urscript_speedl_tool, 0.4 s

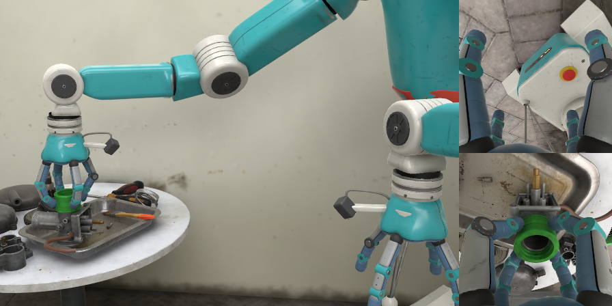R -304 304 850, -5 100 0, -77 -4 -63, 40, tips 0 -26 122, 27 0 122, 0 27 122, -26 0 122. L 236 329 575, 0 100 0, -63 1 78, 126, tips 0 73 123, 73 0 123, 0 -73 123, -73 0 123. Camera 396, 0 25 97, 100 0 0

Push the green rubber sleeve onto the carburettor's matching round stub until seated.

speedl(in_tool([0.000, 0.000, 0.013, 0.00, 0.00, 0.00]), a=5) # right
rq_move(203) # right
set_thumb([0.000, -0.020, 0.010]) # right
set_index([0.029, 0.003, 0.014]) # right
set_middle([-0.003, 0.029, 0.015]) # right
set_ring([-0.028, 0.000, 0.015]) # right
speedl(in_tool([0.000, 0.000, 0.000, 0.00, 0.00, 0.00]), a=5) # left
rq_move(0) # left
set_thumb([0.000, 0.000, 0.000]) # left
set_index([0.000, 0.000, 0.000]) # left
set_middle([0.000, 0.000, 0.000]) # left
set_ring([0.000, 0.000, 0.000]) # left
